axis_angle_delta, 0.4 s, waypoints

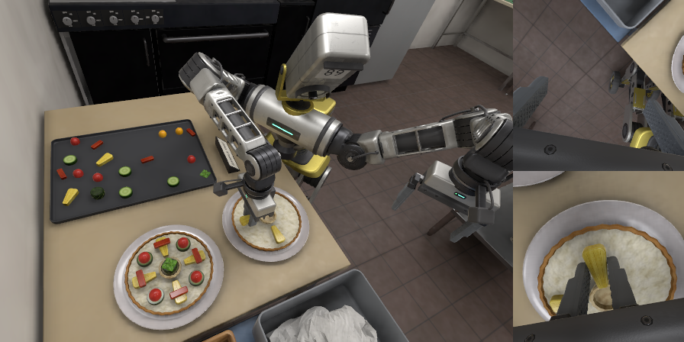R 403 81 56, 0 0 -100, -52 -85 0, 21. L 292 413 235, 0 0 -100, 0 -100 0, 110. Base. Camera 772 235 675, -61 -27 -74, -54 83 14

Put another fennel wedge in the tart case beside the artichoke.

right position: 0.1 0.0 -0.9; rotation: 0.25 -0.45 0.86 0.1; gripper: 2.0
left position: 0.0 0.0 0.0
base: 0.0 0.0 0.0
